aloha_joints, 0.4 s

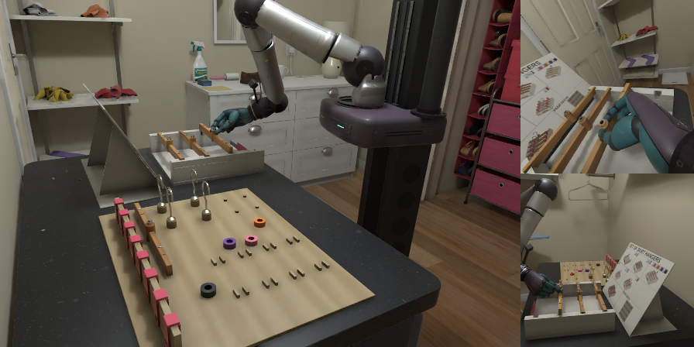R joints 25 66 -37 120 147 81 -79, 430 -303 856, 77 34 -53, 39 -92 -2, 7, tips 15 31 124, 15 62 125, 7 45 63, -10 43 56, -22 41 51. Torso joints 692. Base. Camera 649 987 1223, -27 -89 -37, -96 28 3
[0.428, 1.155, -0.649, 2.100, 2.564, 1.422, -1.387, 0.08, 0.015, 0.031, 0.124, 0.015, 0.062, 0.125, 0.007, 0.045, 0.063, -0.010, 0.043, 0.056, -0.022, 0.041, 0.051, 0.692, 0.000, 0.000, 0.000]

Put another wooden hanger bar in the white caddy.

[0.428, 1.166, -0.639, 2.105, 2.577, 1.430, -1.398, 0.00, 0.016, 0.042, 0.121, 0.017, 0.052, 0.122, 0.007, 0.044, 0.063, -0.011, 0.042, 0.056, -0.021, 0.041, 0.051, 0.692, 0.000, 0.000, 0.000]
